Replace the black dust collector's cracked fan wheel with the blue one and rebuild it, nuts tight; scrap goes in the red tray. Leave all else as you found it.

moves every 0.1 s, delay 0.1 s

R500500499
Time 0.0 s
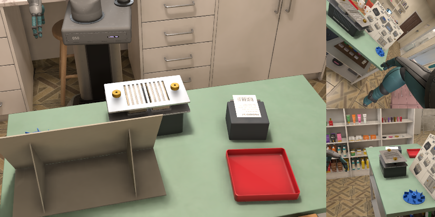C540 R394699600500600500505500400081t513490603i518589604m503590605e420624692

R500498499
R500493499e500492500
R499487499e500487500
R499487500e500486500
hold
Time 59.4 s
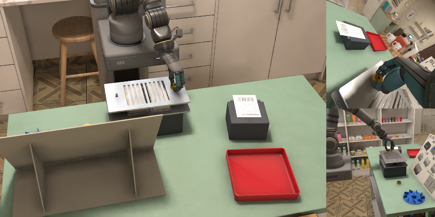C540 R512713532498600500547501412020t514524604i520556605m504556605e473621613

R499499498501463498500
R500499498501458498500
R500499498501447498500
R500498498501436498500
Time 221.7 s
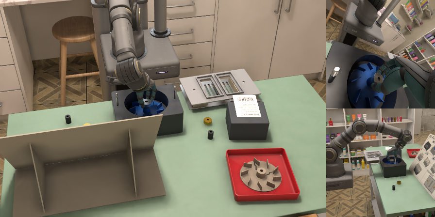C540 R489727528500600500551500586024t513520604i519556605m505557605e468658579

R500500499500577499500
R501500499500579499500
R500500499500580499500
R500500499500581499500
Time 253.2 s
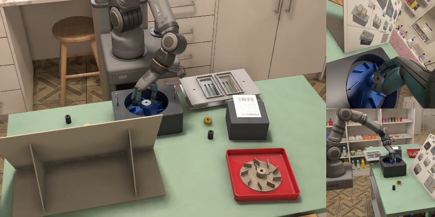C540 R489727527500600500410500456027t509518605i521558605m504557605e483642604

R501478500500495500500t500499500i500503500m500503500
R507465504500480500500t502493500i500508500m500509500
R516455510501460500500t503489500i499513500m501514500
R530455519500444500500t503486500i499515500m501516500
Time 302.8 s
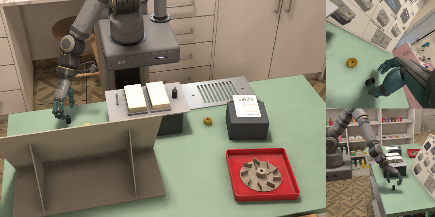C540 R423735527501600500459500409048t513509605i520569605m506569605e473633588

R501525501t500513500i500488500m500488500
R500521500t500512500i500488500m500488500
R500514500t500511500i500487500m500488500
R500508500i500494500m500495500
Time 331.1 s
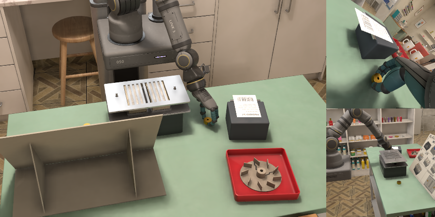C540 R540744525500600500557500418022t513522604i520556606m505556605e493640589

Rt501512497i499492498
Rt502513497m500493498
Rt502515496i499492498
hold
R499499500t502517495i498491497m499492497
R499496500
R498484502t502519495i498489497m499491497
R495463505t502520494m500491497
R490446512
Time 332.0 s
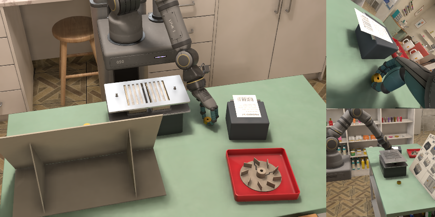C540 R540743525500600500557500418021t513522604i520556605m505555605e492639589

R484437519
R478437527
R472441534
R469449536
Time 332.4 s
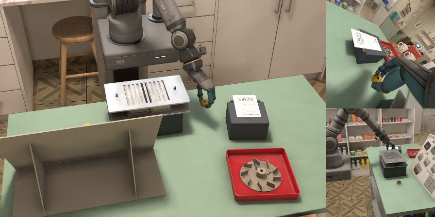C540 R536725530500600500557499418021t513522604i520556606m505555605e480629597

R469458535
R471467533
R474475529501496501500
R478482523501488501500
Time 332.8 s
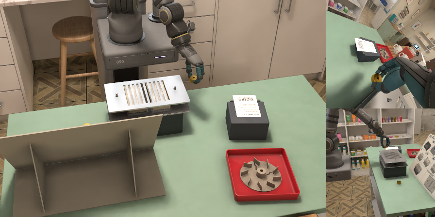C540 R528711539501600499557499418021t513522604i520556606m505555605e470621614

R483486518501479501500
R486487514501474500500
R486486514500469499500
R481484517500458499500
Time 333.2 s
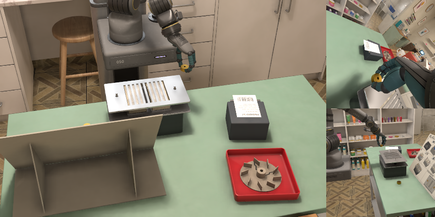C540 R520705548499600500570501429021t513522604i520556606m505555605e473619627

R476481519500447499500
R470479518500440499500
R468480511501437499500
R473486495501436499500
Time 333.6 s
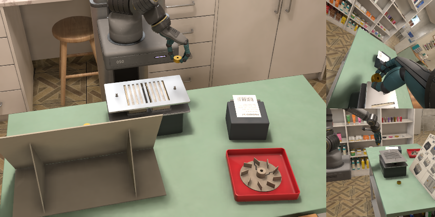C540 R514700554499600499596501472021t513522604i520556606m505555605e472619627

R482493478501435500500
R492500465501435500500
R501505458501434501500
R507508456501435501500
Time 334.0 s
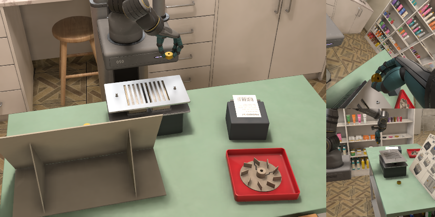C540 R508696550501600499591500542021t513522604i520556606m505555605e465623607

R510511457500436501500
R511513461500440501500
R511515468500447501500
R508516479500464501500
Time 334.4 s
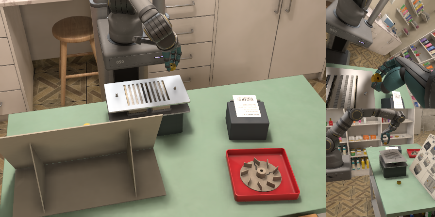C540 R510699537501600500541500591021t513522604i520556606m505555605e468640581

R504516489500480501500
R501512496499492500500
R500508499t503520494i498488496
hold
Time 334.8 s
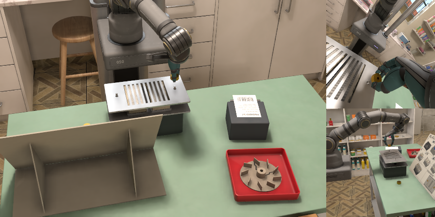C540 R512704531500600501511499599021t513522604i520556606m505555605e476651573

hold
hold
R500501500
R500506501
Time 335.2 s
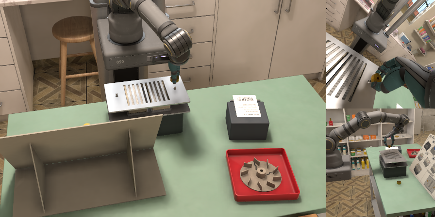C540 R512705531500600500510500600021t514522604i520555606m505555605e475651573

R500511502
R500513502
R500512501
R500510501
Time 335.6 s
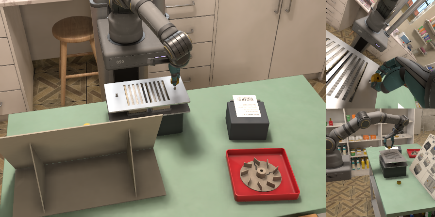C540 R512708532500600500510500600021t514522605i520555606m505555605e475651573

R500509500
R499508500
R499508500
R499506500
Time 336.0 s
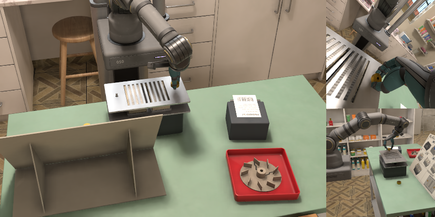C540 R513711532500600500510500599021t514522605i520555606m505555605e475652572

hold
Rt501520493m500492497
hold
hold
R500501500500517500500t502528488i498485494m500488495
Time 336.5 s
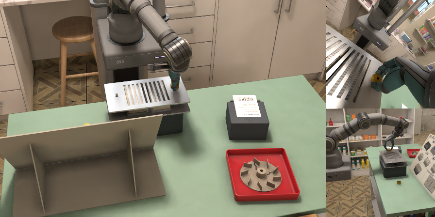C540 R512712532500600500510500599021t513522604i520555605m505555605e475652572

R500501500500534500500t503531488i497483494m499487495e485484508
R500501500500554500500t503531487
R500501499500567500500i497484494
R500501499500574500500
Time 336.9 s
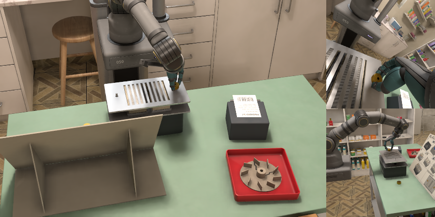C540 R512712532500600499545501589020t513522604i519555605m504554605e471648574

R500501499501578499500
R500500499501579499500
R500500499501579499500
R499501499500579500500
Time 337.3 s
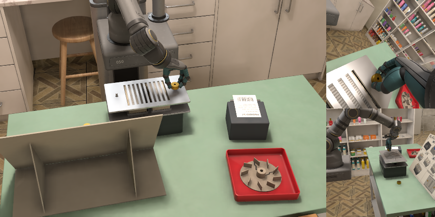C540 R513712532500600500597500526020t513522604i520554605m504554605e463635586

R499501499500577500500
R499501499500570500500
R498501499500561500500
R498501500500554500500
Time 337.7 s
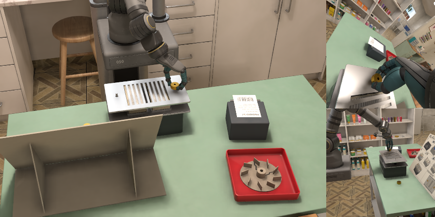C540 R512712532499600501585501447020t512522604i520554605m504554605e466624603

R498501500499546500500
R499501500499539499500
R499501500499534499500
R500501500499532499500
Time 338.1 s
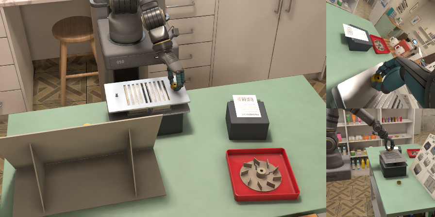C540 R512713532499600501548501413020t513523604i520555605m504555605e471621612

R500501500500531500500
R499501500500536500500
R499500499500543501500
R499500499499549501500i498482494m501486494
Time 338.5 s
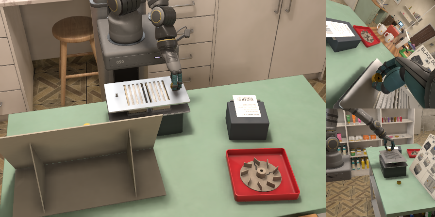C540 R512713532501600501514501401020t512523604i520556605m504555605e476621615

R499500499499558502500
R498500499499566502500
R499500499499573502500
R499500500499577501500
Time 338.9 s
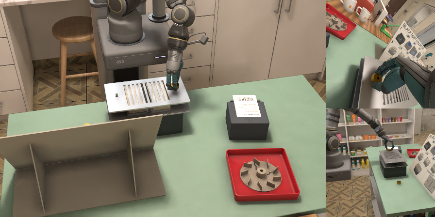C540 R512713532501600501453501412020t512523604i521555605m506555605e485623613

R499500500499578501500
R499500501500579501500
R500500501501578501500
R500500501501578501500
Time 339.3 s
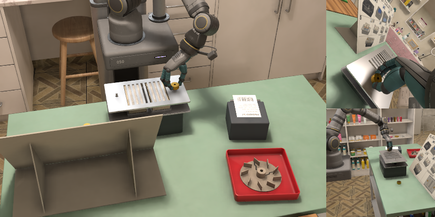C540 R512712532501600499402501478020t511522604i521554605m506555605e499633604

R500500501501578500500t507530487
R500500501501576500500
R500500501501558500500
R500500500502535500500
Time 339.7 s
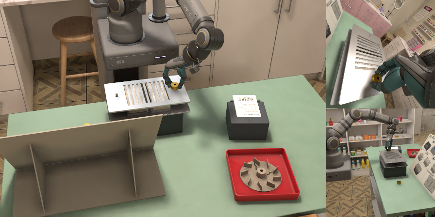C540 R512713532501600499419501558020t512522604i521554605m506555605e505646591

hold
hold
hold
hold
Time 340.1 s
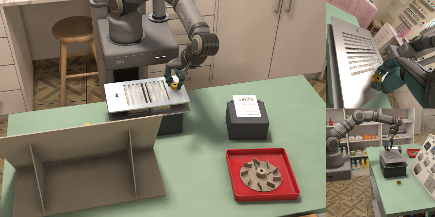C540 R512713532500600500433500574020t513522604i521554605m506555605e503651586

R499500500500499500500t504520494i497489497m499491497
R499500500500496500500t501503500i499498500m500498500
R499500500500487500500t500499500i500501500m500501500
R500500500500475500500t500499500i500501500m500502500
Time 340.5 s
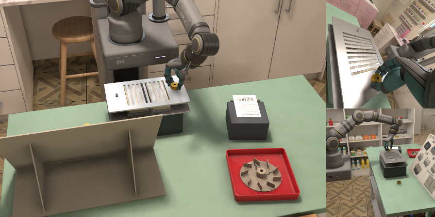C540 R512712532500600500431500572022t513521605i521555606m506556605e503651586

R500501500500456500500t500499499i500502499m500503499
R499500500500440500500t499498500i500502500m500503500
R499499500499428500500t499494500i500508500m500507500
R499498500499423501500t500495500i499507500m500505500
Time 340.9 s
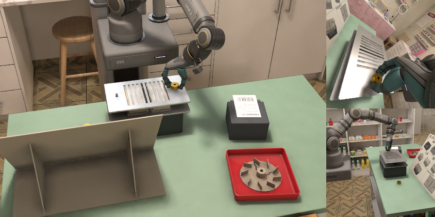C540 R512713532501600500406501533027t513519604i521558606m506559605e505646592

R500499500500420501500t500497500i499504500m499503500
R501499500500420501500
R501499500500419501500
R501499501500419500500t500501500
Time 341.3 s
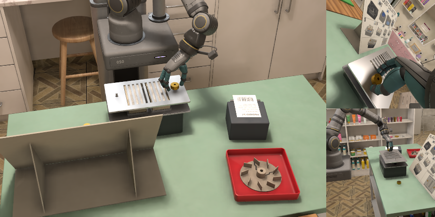C540 R512713531500600500413500450036t513515604i520563606m505563605e499632605

R501500502500420500500
R500500502500422500500
R500500502500435500500
R499499501499449499500
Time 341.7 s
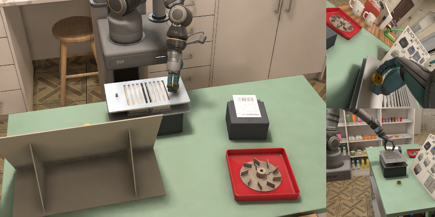C540 R512713532499600501482501402035t513516604i520563606m505563605e484623614

R500498500499461499500
R499498499499466499500
R499499498499468499500
R498499498499469500500e480500489
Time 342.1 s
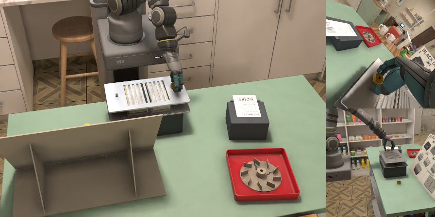C540 R513713532500600501527501404035t513516604i520563606m505563605e477621615

R499499498499468500500
R499498498500468500500
R500498498500467499500
R501498498500465498500
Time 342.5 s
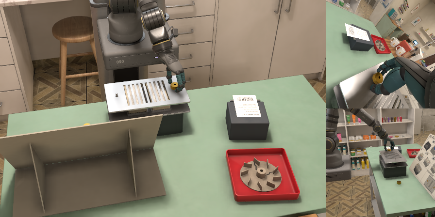C540 R512713532498600501558501418035t513516604i520563606m505563605e471621611

R501499499500453498500
R500499499500439499500
R500499499500428499500
R498499498500422499500
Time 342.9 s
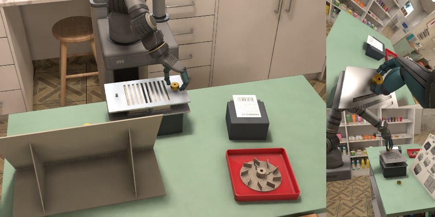C540 R513713532499600501591501459035t513516604i520563606m505563605e464624603

R497500499500421499500
R497501499500420500500
R497502499500420500500
R497502499500421501500
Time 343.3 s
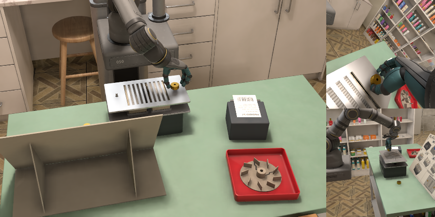C540 R513712532501600499590500543035t513516604i520563606m505563605e459635586

R497502499500421502500
R498502500500425502500
R498502500501445502500
R499501500501468502500
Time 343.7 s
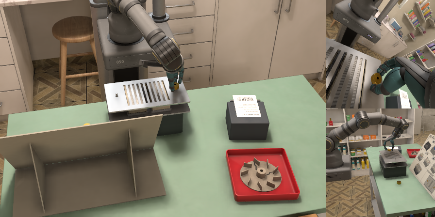C540 R513712532502600499537500593035t513516604i520563606m505563605e467650573

hold
hold
hold
hold
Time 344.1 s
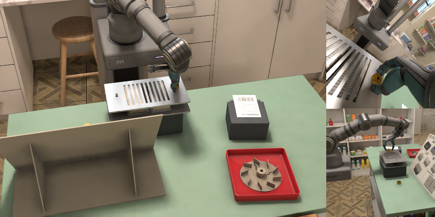C540 R512713532501600500510499600035t513516604i520563606m505563605e473654571

R499500500499501501500t500505500i500494500m500495500
R499500500499502501500t500510500m500490500
R499500500500503500500i500493499m500495500
R499500500500505500500t500504500i500493500m500495500
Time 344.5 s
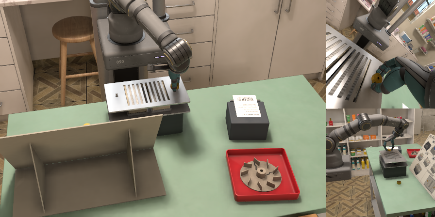C540 R512713532500600500510500599027t513519604i520559606m505559605e473654571

R499500500500512500500t501505499i499496499m500497499
R500500500500522500500t502517494i498491497m500491496
R500500500500540500500t503523492i498490496m499489495
R500499500500558499500
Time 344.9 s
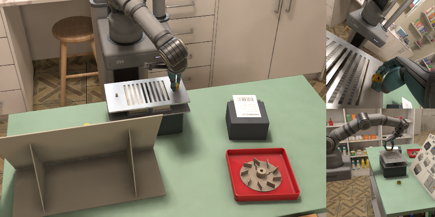C540 R512713532500600500526500597021t512522604i520556605m505556605e471653572

R499499500500571499500t502522492i499488497m500489496
R500499500500577499500
R500499500501579499500t502524492m500489496e482451549
R500499500501580499500t503527490i497487496m499488495
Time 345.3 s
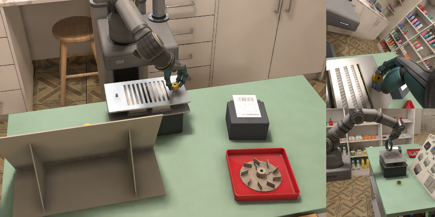C540 R512713532500600499585501553020t512522604i521555605m506555605e460642580

R499499500500580500500t504531487i497487495m499487494
R499499500500579500500t505533486i497486495m499487494
R499499500500573500500
R499500500499567500500t506532486
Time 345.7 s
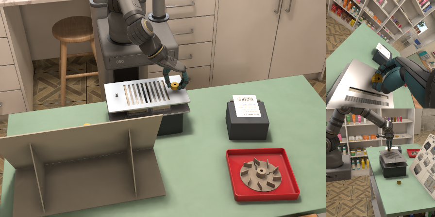C540 R512713532499600501595501469020t511522604i520554605m505555605e461627597

R499500500499559500500
R499499500499549500500
R500499500499540499500
R500499500499534499500
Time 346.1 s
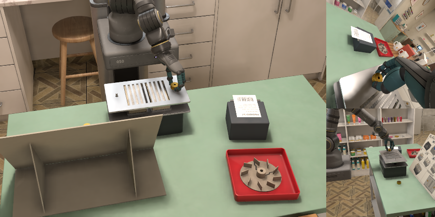C540 R512713532499600501558501418019t512524604i521556605m504556605e469622609

R501499500499532500500
R501499500500533500500t505529487i497483494m500485493
R501499500500538501500
R500499499499543501500
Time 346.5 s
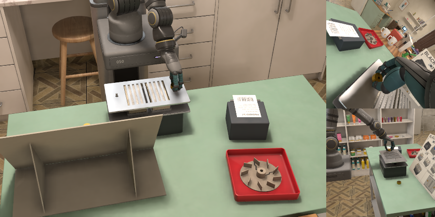C540 R512713532501600501524501403019t512524604i521556605m504556605e475621614

R500499499499548502500
R500499498498557502500
R500499498499567502500e541516487
R500498499499574502500
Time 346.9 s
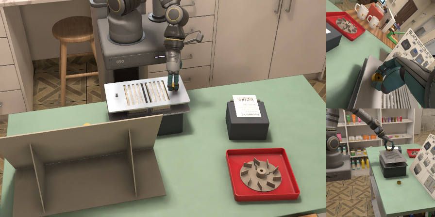C540 R512713532501600501470502405019t513523604i521556605m504555604e481622614

R500499499499578502500
R500499499500579502500
R500499500500579501500t503531487m501487495
R500499500501579501500
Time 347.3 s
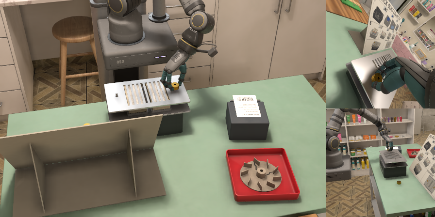C540 R512713532501600500408501460020t513522604i521555605m504554604e496630607

R500499500501579501500
R500499500501579501500
R500499500501575501500
R500499500502555500500
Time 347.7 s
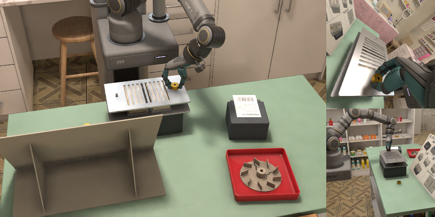C540 R512713532500600499410501544020t511522604i521554605m506555605e504644593

Rt507531487m499485494
hold
hold
hold
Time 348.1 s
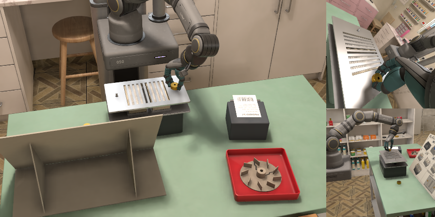C540 R512713532500600500433500574020t512523604i521555605m506555605e503651585

hold
R499499500500499500500t503517495i498492497m499492497
R499499500500496500500t499500500i500499500m500499500
R499499500500487500500t500499500i500501500m500501500
